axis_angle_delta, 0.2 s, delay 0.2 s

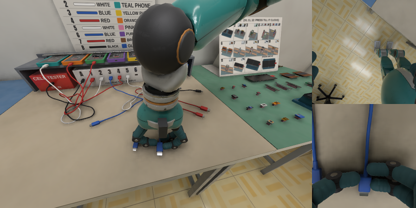R 264 -172 -2, 0 0 -100, -66 -75 0, 9, tips 0 -13 127, 12 11 128, -12 15 129. L 346 331 491, 0 0 -100, 0 -100 0, 126, tips 0 75 145, 12 -74 147, -12 -74 147. Base. Head -46 39. Camera 168 -61 255, 54 -56 -63, -72 -70 0

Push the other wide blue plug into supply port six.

right position: 0.0 0.0 0.1; gripper: 0.0; thumb: 0.0 1.5 -0.8; index: 0.0 -1.1 -0.5; middle: 0.0 -1.4 -0.6
left position: 0.0 0.0 0.0
base: 0.0 0.0 0.0
head: 0.1 0.0
